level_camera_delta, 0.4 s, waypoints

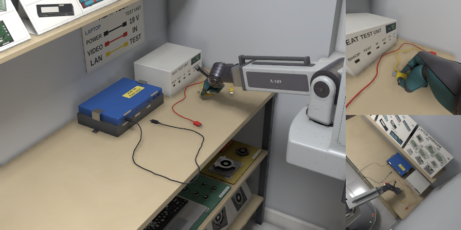R 115 1032 1945, -44 87 23, 46 0 89, 0, tips 16 37 121, 16 62 122, 7 33 79, -8 30 72, -17 30 63. Base. Camera 1074, -1 51 86, 100 2 0

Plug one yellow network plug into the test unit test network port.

R464459539500500500500t501521490i503477492m500499494r500498494l501499496 B500500500
